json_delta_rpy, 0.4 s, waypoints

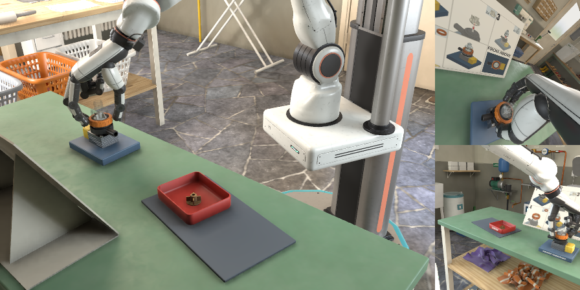R 699 0 876, -1 -2 -100, 98 -20 -1, 58, tips 21 27 177, 34 106 178, 9 106 178, -14 57 91, -31 56 81. Camera 798 1101 1355, -31 -82 -47, -93 36 -2

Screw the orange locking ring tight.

{"arm": {"position": {"x": 1.0, "y": -0.7, "z": -0.3}, "rotation": {"roll": 0.7, "pitch": -0.4, "yaw": 19.2}, "grip": 0.42, "thumb": {"thumb_x": -0.1, "thumb_y": 0.2, "thumb_z": 0.0}, "index": {"index_x": 0.0, "index_y": 0.1, "index_z": 0.0}, "middle": {"middle_x": 0.0, "middle_y": -0.3, "middle_z": 0.0}, "ring": {"ring_x": 0.0, "ring_y": 0.3, "ring_z": 1.9}, "little": {"little_x": 1.1, "little_y": -0.2, "little_z": 2.6}}}
